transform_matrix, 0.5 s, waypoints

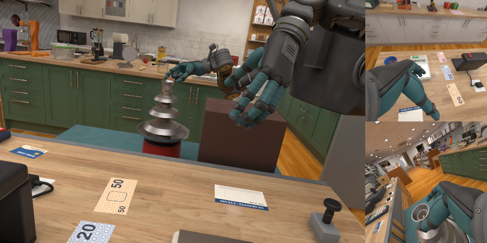R 567 -208 374, 74 40 -54, 48 -88 0, 42, tips 15 8 125, 15 85 125, 6 44 74, -10 40 66. L 561 343 436, 46 -40 -80, -20 -92 34, 96, tips 15 12 123, 21 -106 124, 4 -106 125, -13 -107 122. Base. Camera 762 745 523, -25 -91 -32, -97 22 12
right matrix: 0.476 0.481 0.737 0.567 0.259 -0.877 0.405 -0.208 0.841 -0.002 -0.542 0.374; gripper: 0.042; thumb: 0.015 0.008 0.125; index: 0.015 0.085 0.125; middle: 0.006 0.044 0.074; ring: -0.010 0.040 0.066
left matrix: 0.867 -0.197 0.458 0.561 0.000 -0.918 -0.396 0.343 0.498 0.343 -0.796 0.436; gripper: 0.096; thumb: 0.015 0.012 0.123; index: 0.021 -0.106 0.124; middle: 0.004 -0.106 0.125; ring: -0.013 -0.107 0.122
base: 0.000 0.000 0.000

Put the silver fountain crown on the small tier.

right matrix: 0.476 0.480 0.737 0.536 0.259 -0.877 0.405 -0.225 0.840 -0.002 -0.542 0.436; thumb: 0.015 0.007 0.124; index: 0.015 0.086 0.125; middle: 0.006 0.043 0.074
left matrix: 0.867 -0.197 0.457 0.561 0.000 -0.918 -0.396 0.343 0.498 0.343 -0.797 0.435
